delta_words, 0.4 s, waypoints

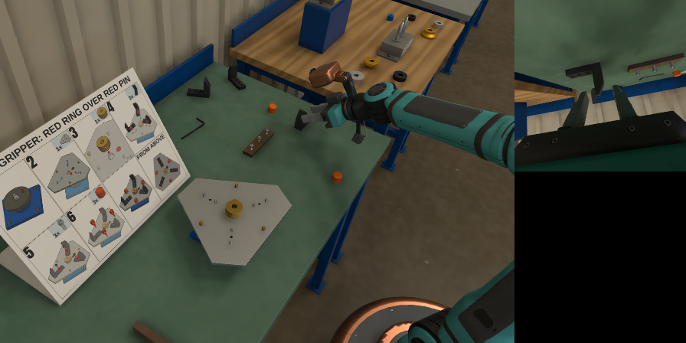R 215 766 979, -68 57 46, -56 1 -83, 42. Base. Camera 832, 6 72 69, 100 -8 0

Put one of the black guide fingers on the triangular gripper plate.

R left 23 down 33 away 15 tipaway 0 B500500500
